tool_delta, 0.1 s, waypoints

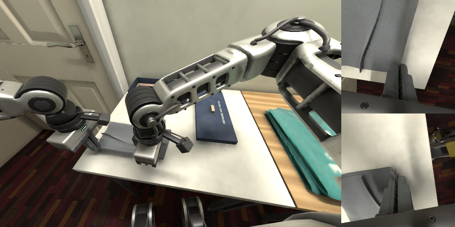R -46 349 150, 0 100 -1, -18 -1 -98, 3. L -251 347 184, 0 100 0, -18 -1 -98, 2. Base. Head -6 46. Camera 381, 0 72 70, 100 0 0

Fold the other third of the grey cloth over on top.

R500477479500500501499 L500476479500500500498 B500500500 E499498
